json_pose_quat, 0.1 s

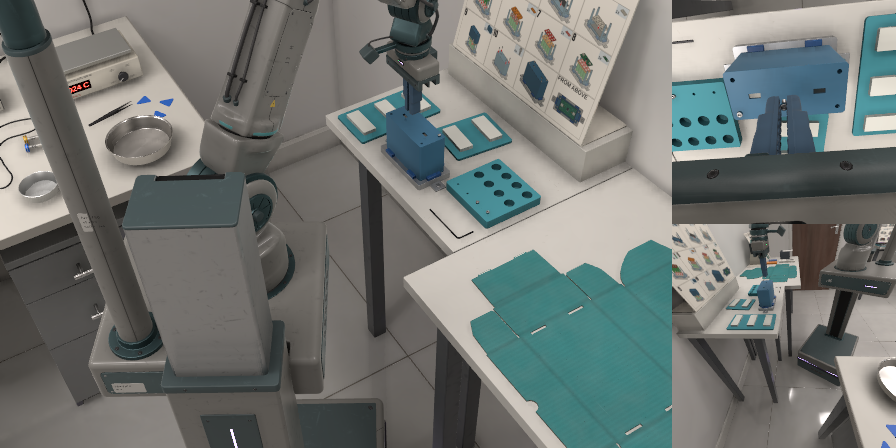R 434 -290 952, 0 -1 -100, 86 50 0, 5. Base. Camera -835 -232 1899, 71 6 -70, 2 -100 -6
{"arm": {"position": [0.434, -0.290, 0.952], "rotation": [0.002, 0.498, 0.867, -0.003], "gripper": 0.005}, "base": [0.000, 0.000, 0.000]}

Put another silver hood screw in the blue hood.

{"arm": {"position": [0.455, -0.270, 0.951], "rotation": [0.002, 0.427, 0.904, 0.002], "gripper": 0.000}}
